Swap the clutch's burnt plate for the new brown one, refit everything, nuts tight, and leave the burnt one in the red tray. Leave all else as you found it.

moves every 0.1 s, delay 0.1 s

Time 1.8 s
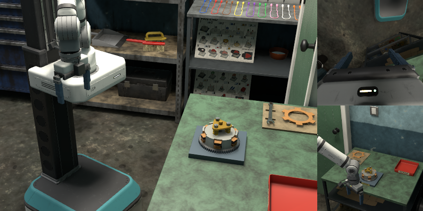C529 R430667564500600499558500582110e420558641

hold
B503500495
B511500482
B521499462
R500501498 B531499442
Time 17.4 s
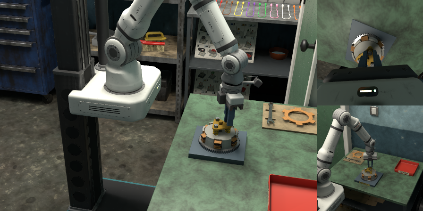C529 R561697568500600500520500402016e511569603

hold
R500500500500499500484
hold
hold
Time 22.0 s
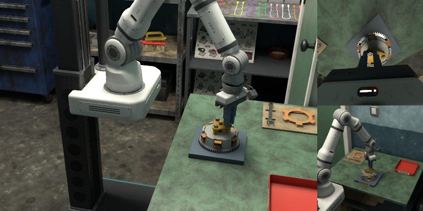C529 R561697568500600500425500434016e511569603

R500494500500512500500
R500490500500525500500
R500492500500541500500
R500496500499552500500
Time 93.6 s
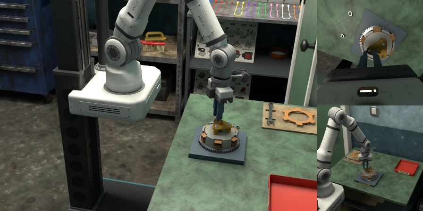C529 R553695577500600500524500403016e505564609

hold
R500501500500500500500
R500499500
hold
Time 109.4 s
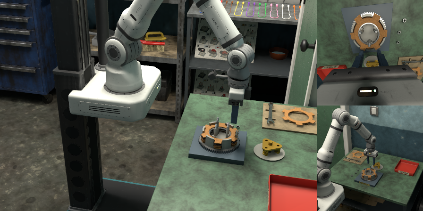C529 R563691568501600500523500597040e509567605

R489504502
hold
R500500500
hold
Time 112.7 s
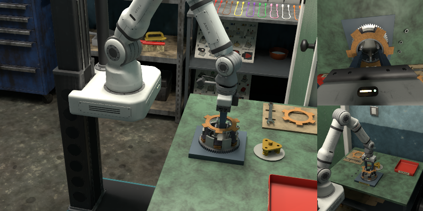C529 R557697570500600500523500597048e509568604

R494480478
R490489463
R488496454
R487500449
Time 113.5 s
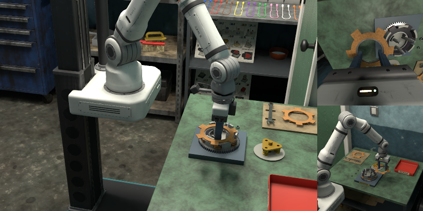C529 R548691538500600500523500597048e504570592

R490526462
R494540477
R497547490
R499548499
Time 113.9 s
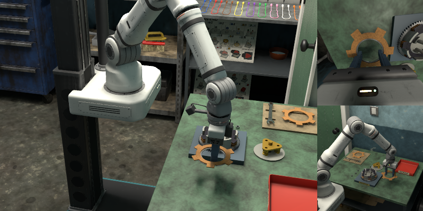C529 R544703524500600500523500597048e505579580

R500544501
R500533501
R500522501
R499512501
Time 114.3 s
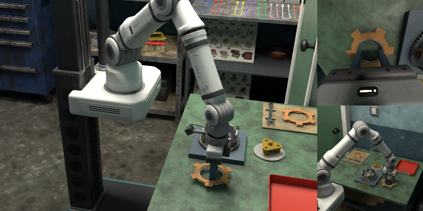C529 R544719524500600500523500597048e511588572

R500508500
R500504500
hold
hold
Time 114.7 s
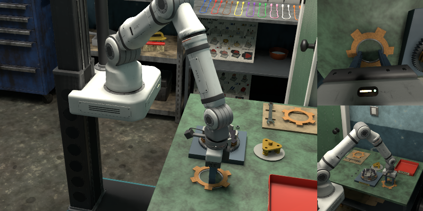C529 R544722524500600500523500597048e512590571

R500502500500500500490
R500502500500500500490
hold
hold
hold
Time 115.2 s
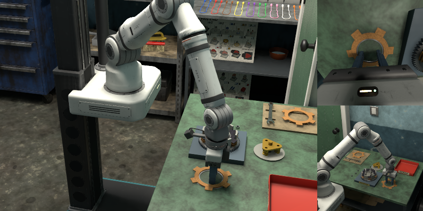C529 R544722524500600500523500597038e512590571

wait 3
R500493500500500500497
R500481500500497500500
R500463500500488500500
R500449501500478500500
R500443507501470500500
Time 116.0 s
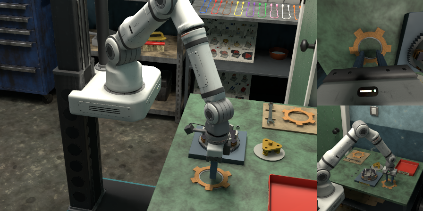C529 R544714524500600499517500599035e510586574

R499446517501466500500
R499461534500465500500
R499477550500466500500
R498491559500468501500
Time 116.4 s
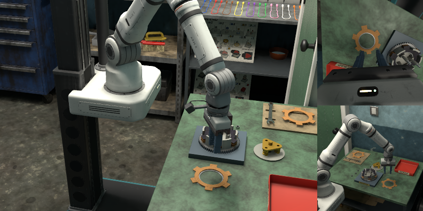C529 R544694531501600500472500596035e503573586

R498497561500470501500
R498500562501471500500
R498500561501471500500
R498501558501472500500
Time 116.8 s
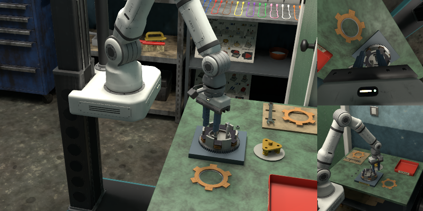C529 R544692556500600499434500575035e500565601

R498505551501475500500
R499515533501485500500
R499524513500494500500
R500526501
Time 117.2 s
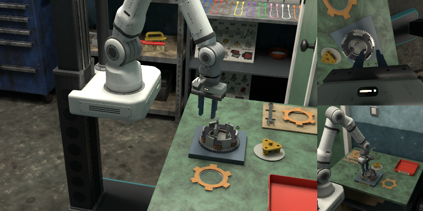C529 R543694576500600500413500549035e499562610

R500521499
R500512500
hold
hold
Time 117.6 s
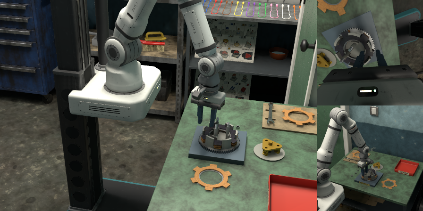C529 R543703577500600500412500548035e505565606

hold
R500504500
R500509500
R500512500
R500512500
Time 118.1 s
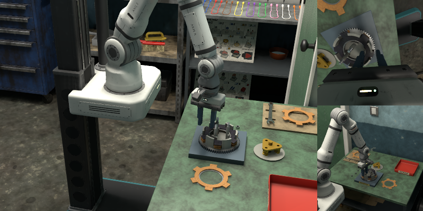C529 R543705577500600500412500548035e506566605

R500511500
R499509500
hold
R500501500
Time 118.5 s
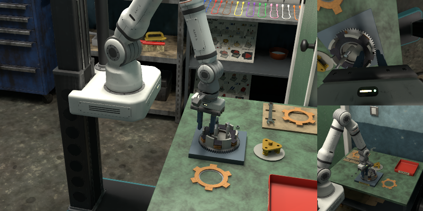C529 R543709576500600500412500548035e509568602

R500500500
hold
R500500500500500500465
hold
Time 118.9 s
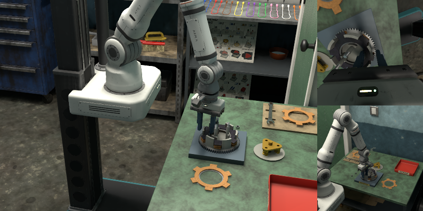C529 R543709576500600500412500548035e510569602

hold
hold
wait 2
R500491500
R500482500
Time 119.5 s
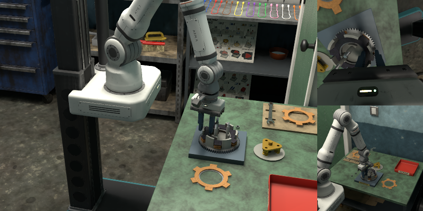C529 R543709576500600500412500548027e510569602

R500474500
R500470500
R500468499
R502468497500501500500
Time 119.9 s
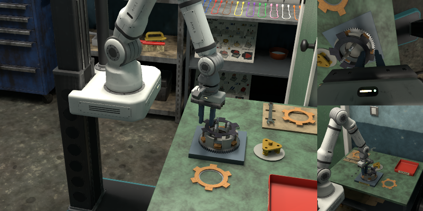C529 R543700576500600500412500548027e503564607

R512476484500504500500
R525485468500507500500
R534495456501508500500
R537499452500508500500
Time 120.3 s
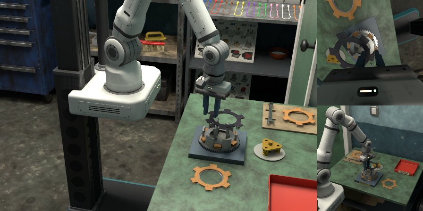C529 R548690570500600500415500552027e500562608

R537500451500508499500
R538500450499508499500
R538501450499508500500
R538501451499508500500
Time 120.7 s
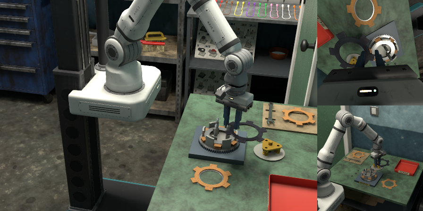C529 R563690550500600501421500562027e510571596

R538501451500508499500
R537500450500508499500
R537500450499508499500
R538501451499508500500
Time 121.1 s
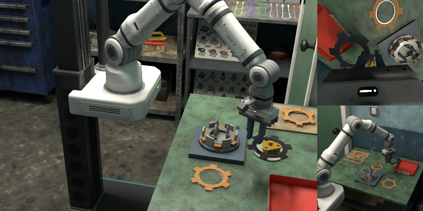C529 R578690530500600501429499570027e520585584

R537506452499508500500
R534515455499509499500
R524532468499510499500
R513545483499509499500
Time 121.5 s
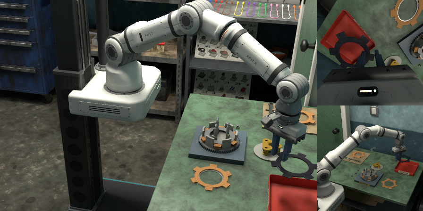C529 R593692510499600500438499578027e530607572

R505543494499506500500
R502530498500504500500
R501514500
R500505501500501499500
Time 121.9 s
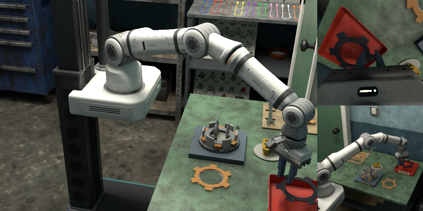C529 R596708506499600500446500584027e534621568

hold
R499499500
hold
hold
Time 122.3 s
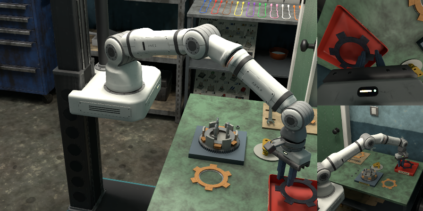C529 R596709506500600500447500584027e534621568

R503507500500502500500
R506516500500504500500
R505524500
R502524500499501500500
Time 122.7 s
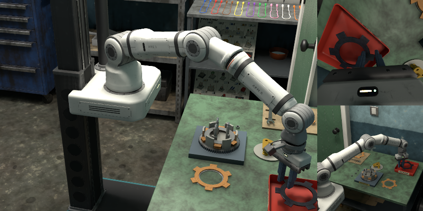C529 R597713506500600500449500586027e535624567

R499518500
R499512500
hold
hold
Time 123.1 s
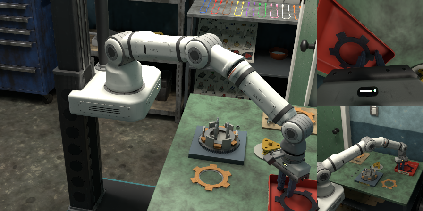C529 R598720506500600500449500586027e536629566

hold
R500503500500500500510
R500503500500500500507
hold
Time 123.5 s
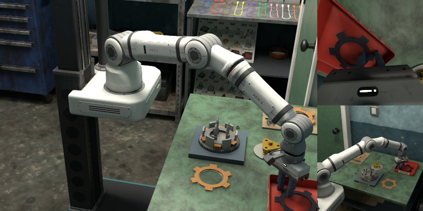C529 R598720505501600500450501586032e536629566

hold
hold
hold
hold
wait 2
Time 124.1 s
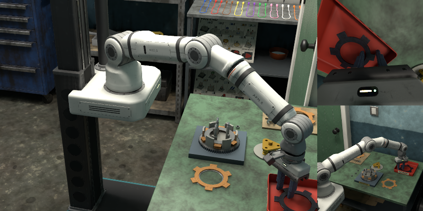C529 R598720505500600500450501586035e536629566

hold
R500493500
R500482500
R501467502500499500500
R502462509500497500500
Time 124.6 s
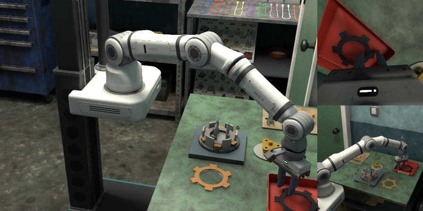C529 R598716505500600500449500586034e536627567

R507471529500494500500
R512485549500492500500
R515494561500492501500
R515498562500492501500
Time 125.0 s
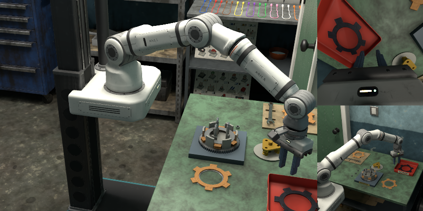C529 R601706519500600499442501582034e536614574

R515500562501492500500
R515500562501492500500
R516499562500493500500
R516499562500493500500
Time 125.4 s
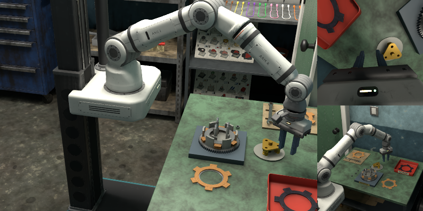C529 R608706545500600500433500575034e539603587

R516499562500492500500
R515500562501492500500
R515500562501492500500
R515500562501492500500
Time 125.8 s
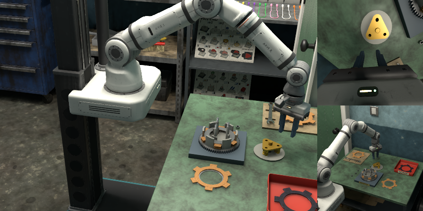C529 R615706570500600500426500567034e543598600

R516499562500492500500
R516499562500492500500
R515500562500492500500
R515500561501492500500
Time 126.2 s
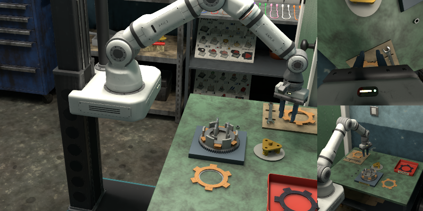C529 R621706596500600499419500558034e546596613

R515501560501492500500
R514504557500493500500
R510511540500494500500
R505516521500495500500
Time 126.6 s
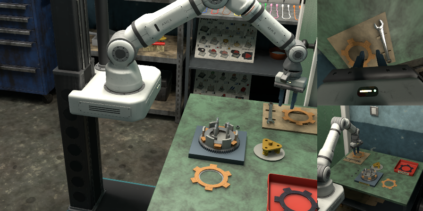C529 R627707620500600499413500549034e550598626

R502513506
hold
hold
hold
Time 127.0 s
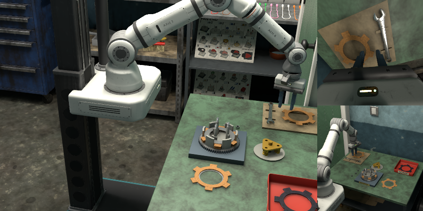C529 R628711623500600499411500546034e552601629

hold
hold
R500504500501501500500
R501509501501502500500
R501512501500502500500
